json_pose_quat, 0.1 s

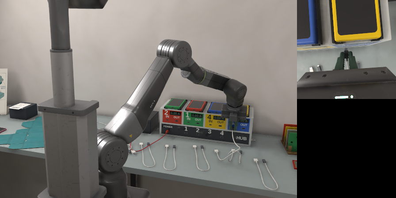R 655 -388 102, 41 0 -91, 0 -100 0, 11. Base. Camera -848 -440 641, 92 29 -27, 31 -95 1
{"arm": {"position": [0.655, -0.388, 0.102], "rotation": [0.002, -0.978, -0.001, -0.209], "gripper": 0.011}, "base": [0.000, 0.000, 0.000]}

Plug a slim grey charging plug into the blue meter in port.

{"arm": {"position": [0.657, -0.387, 0.102], "rotation": [0.001, -0.979, 0.000, -0.203], "gripper": 0.000}}
